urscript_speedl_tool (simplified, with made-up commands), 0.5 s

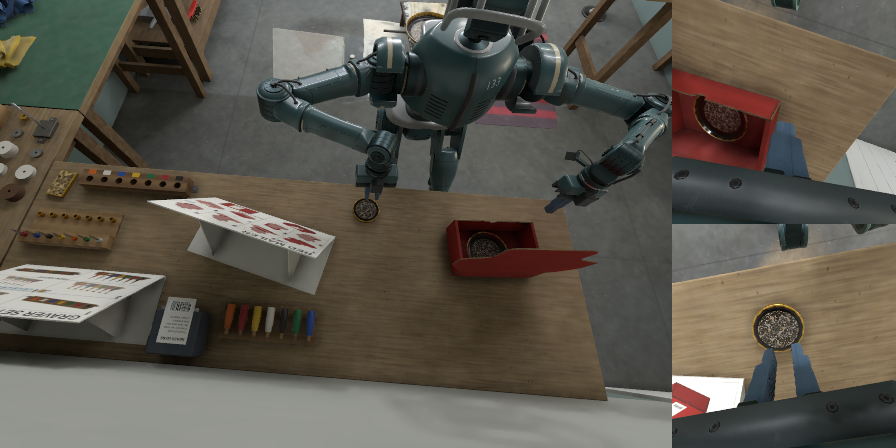R 127 804 420, 1 100 -10, 100 -1 -1, 19. L 642 779 369, -16 98 -15, 99 16 -2, 0. Base. Camera 906, 2 93 37, 100 -2 0

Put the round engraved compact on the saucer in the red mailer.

right: speedl(in_tool([0.003, -0.002, 0.005, 0.00, 0.01, 0.01]), a=5)
right: rq_move(55)
left: speedl(in_tool([0.000, 0.000, 0.000, 0.00, 0.00, 0.00]), a=5)
left: rq_move(255)
set_base([0.000, 0.000, 0.000])
